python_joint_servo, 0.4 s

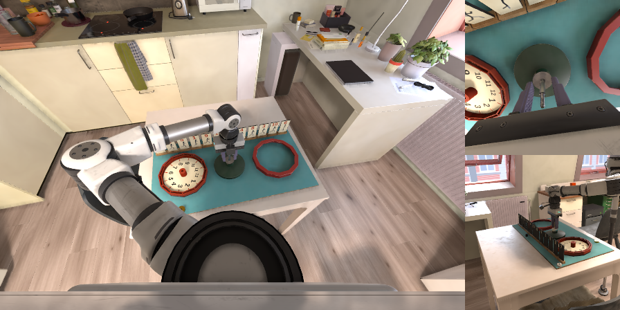R joints -61 89 100 119 96 82 -70, 661 13 826, 0 0 -100, 20 -98 0, 36. Torso joints 639. Base. Head 0 54. Camera 243 0 1421, 59 0 -81, 0 -100 0
arm.servo_j([-1.066, 1.549, 1.751, 2.075, 1.679, 1.423, -1.221])
arm.gripper.move(0.036)
torso.move(0.639)
base.move(0.000, 0.000, 0.000)
head.move(0.000, 0.946)

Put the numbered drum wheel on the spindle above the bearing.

arm.servo_j([-1.072, 1.592, 1.686, 2.090, 1.610, 1.459, -1.221])
arm.gripper.move(0.042)
